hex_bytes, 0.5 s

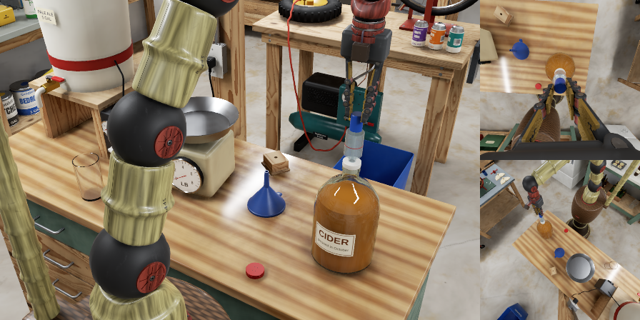R 247 538 1020, 0 100 0, 89 1 -46, 26. Base. Camera 974, -1 55 84, 100 2 0

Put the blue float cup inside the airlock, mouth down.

809801959800800800D45800800800
